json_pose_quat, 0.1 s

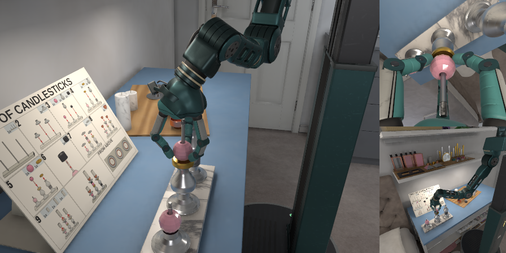R 267 469 932, 0 0 -100, -86 -50 0, 38, tips 0 -28 151, 24 14 151, -23 14 151. Base. Camera 112 1040 1285, 21 -87 -45, -97 -24 1
{"arm": {"position": [0.267, 0.469, 0.932], "rotation": [0.001, 0.867, -0.498, -0.001], "gripper": 0.038, "thumb": [0.000, -0.028, 0.151], "index": [0.024, 0.014, 0.151], "middle": [-0.023, 0.014, 0.151]}, "base": [0.000, 0.000, 0.000]}

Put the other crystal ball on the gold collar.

{"arm": {"position": [0.267, 0.470, 0.933], "gripper": 0.025, "middle": [-0.024, 0.014, 0.151]}}
